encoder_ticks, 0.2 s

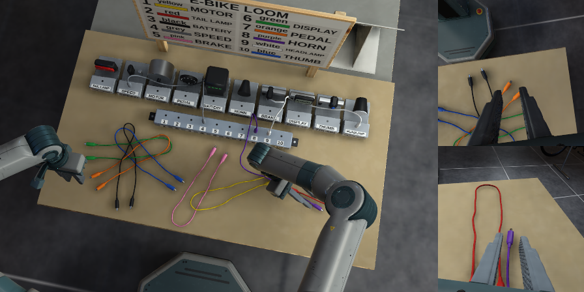R joints 87 18 -131 85 91 -101 0, 537 -319 867, -30 -73 -61, -92 38 0, 28. L joints 116 68 -122 120 102 -84 48, 447 399 1031, -18 -1 -98, 0 100 -1, 29. Torso joints 775. Base. Camera 340 -67 2308, 22 5 -98, 19 -98 -1
3043,2258,561,3016,3081,904,2044,28,3364,2820,655,3410,3208,1087,2590,29,775,0,0,2048

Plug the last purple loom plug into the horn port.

3027,2282,542,3026,3057,932,2052,28,3364,2820,655,3411,3208,1087,2590,29,775,0,0,2048
